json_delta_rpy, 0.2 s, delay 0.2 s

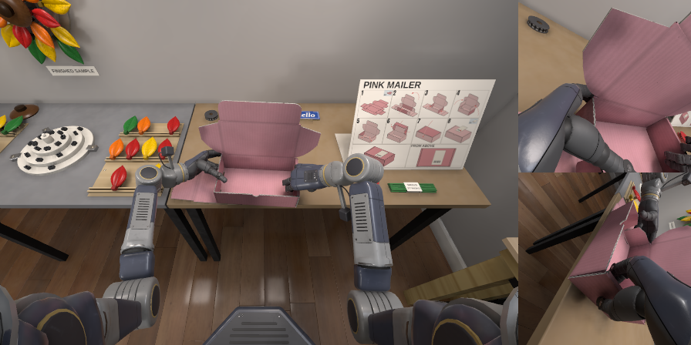R 505 -127 841, 42 -2 -91, 6 100 0, 10, tips 15 45 123, 23 71 125, 7 69 125, -10 41 60, -22 40 55. L 570 103 868, -6 -95 -31, -99 2 12, 96, tips 31 28 115, 22 -109 122, 4 -105 125, -10 -37 59, -22 -37 54. Base. Head 0 52. Camera 108 1 1432, 61 0 -79, 0 -100 0

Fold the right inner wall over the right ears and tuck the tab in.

{"right": {"grip": 0.09}, "left": {"position": {"x": 0.8, "y": 1.6, "z": -0.2}, "rotation": {"roll": 0.0, "pitch": 0.3, "yaw": -0.7}}}
